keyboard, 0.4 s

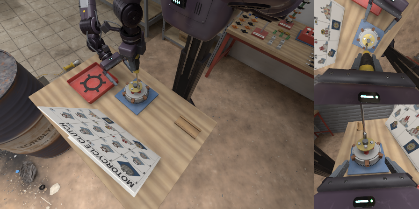R -153 603 487, 64 54 -55, -65 0 -76, 110. L -72 435 416, 0 100 0, 33 0 94, 29. Base. Camera 1539, 4 88 47, 100 -4 0

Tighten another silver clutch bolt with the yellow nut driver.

L> d1 w1 e49 x29
